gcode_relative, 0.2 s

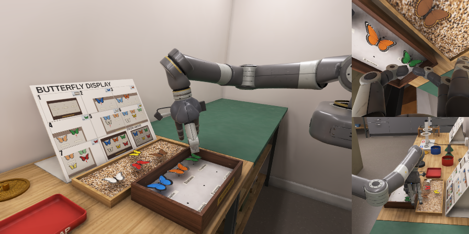R 468 253 872, -22 -14 -97, 65 -76 -4, 8, tips 0 -16 158, 30 118 163, 0 15 160, -30 125 157. Base. Camera 132 819 1156, 57 -78 -26, -80 -60 5

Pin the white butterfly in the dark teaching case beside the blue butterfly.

G91 G1 X2.2 Y7.4 Z3.8 A-0.5 B-0.7 C-4.7 S8.4
M100 (index) 0.0 1.6 -1.9
